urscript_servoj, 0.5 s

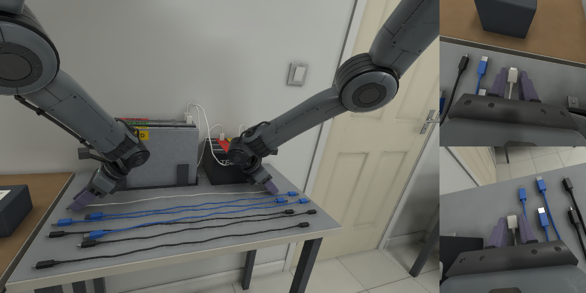R joints 27 7 -63 41 -3 -86 -36, 429 -253 19, 0 -71 -71, -100 1 0, 29. L joints 25 18 -59 47 -3 -81 -41, 434 353 20, 0 71 -70, 100 0 0, 29. Torso joints 640. Base. Camera -144 156 405, 89 -30 -35, -29 -95 10
servoj([0.4644, 0.1275, -1.1025, 0.7236, -0.0509, -1.4965, -0.6308]) # right
rq_move(178) # right
servoj([0.4293, 0.3113, -1.0362, 0.8230, -0.0596, -1.4208, -0.7075]) # left
rq_move(177) # left
set_torso([0.640])
set_base([0.000, 0.000, 0.0000])

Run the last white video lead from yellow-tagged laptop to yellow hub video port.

rq_move(255) # right
servoj([0.4290, 0.3119, -1.0361, 0.8238, -0.0597, -1.4208, -0.7075]) # left
rq_move(255) # left
